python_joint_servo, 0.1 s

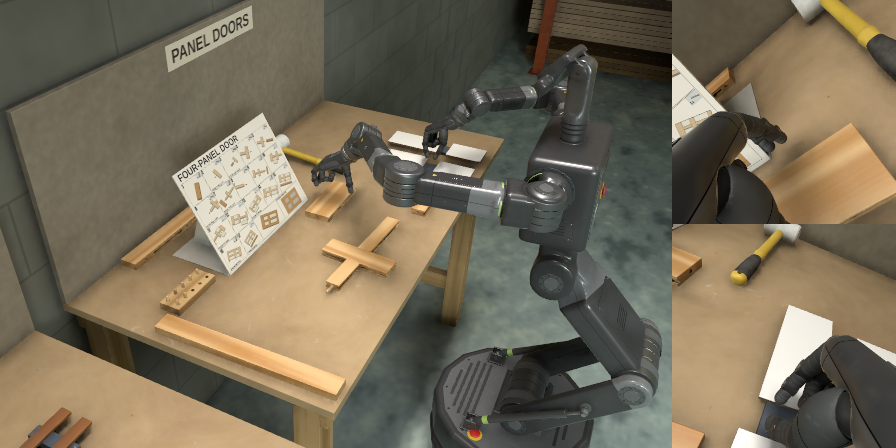R joints 68 76 -65 125 64 -58 63, 448 -261 67, 2 31 -95, 100 -6 0, 3, tips 15 33 125, 16 60 126, 6 43 74, -10 40 66, -22 39 59. L joints 95 14 -96 67 62 -65 62, 656 41 56, 0 0 -100, -100 -1 0, 96, tips 15 9 124, 24 -102 125, 6 -102 125, -10 -40 66, -21 -39 60. Torso joints 269. Base. Camera -97 1596 1100, 36 -74 -57, -90 -44 1
right.servo_j([1.189, 1.326, -1.139, 2.179, 1.114, -1.019, 1.094])
right.gripper.move(0.003)
right.move_thumb(0.015, 0.033, 0.125)
right.move_index(0.016, 0.060, 0.126)
right.move_middle(0.006, 0.043, 0.074)
right.move_ring(-0.010, 0.040, 0.066)
right.move_little(-0.022, 0.039, 0.059)
left.servo_j([1.665, 0.248, -1.684, 1.169, 1.079, -1.127, 1.081])
left.gripper.move(0.096)
left.move_thumb(0.015, 0.009, 0.124)
left.move_index(0.024, -0.102, 0.125)
left.move_middle(0.006, -0.102, 0.125)
left.move_ring(-0.010, -0.040, 0.066)
left.move_little(-0.021, -0.039, 0.060)
torso.move(0.269)
base.move(0.000, 0.000, 0.000)

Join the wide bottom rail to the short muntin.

right.move_index(0.015, 0.061, 0.126)
left.servo_j([1.641, 0.250, -1.691, 1.174, 1.054, -1.110, 1.100])
left.move_ring(-0.010, -0.040, 0.065)
